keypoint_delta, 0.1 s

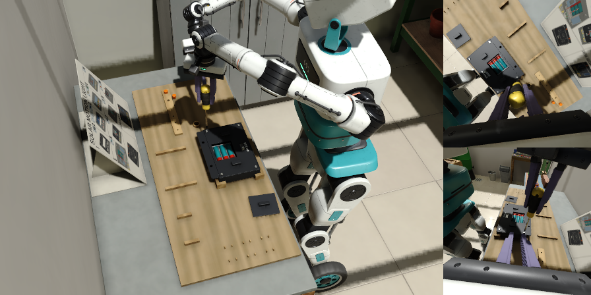R -39 1263 1363, 21 64 -74, -96 0 -28, 20. L -47 1230 1254, 0 100 0, -97 0 23, 33. Base. Camera 2312, 0 76 65, 100 0 0

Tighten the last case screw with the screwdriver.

R500500500 L499504499532500493469500508 B500500500
